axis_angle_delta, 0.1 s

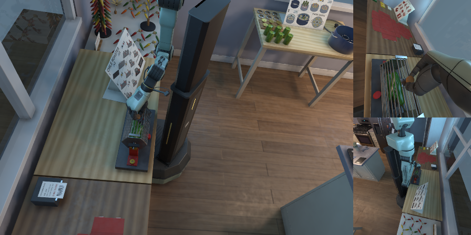R -8 337 246, 1 1 -100, 18 98 1, 9, tips 21 35 148, 21 73 150, 8 54 76, -13 52 68. Base. Camera -460 956 1352, 21 -54 -81, -83 -54 15

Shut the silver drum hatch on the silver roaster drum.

position: 0.0 0.0 -0.7; rotation: -0.02 0.00 1.00 0.5; gripper: 0.0; thumb: 0.4 2.7 -0.9; index: 0.4 -2.6 -1.0; middle: 0.0 0.0 0.0; ring: 0.0 0.0 0.0
base: 0.0 0.0 0.0
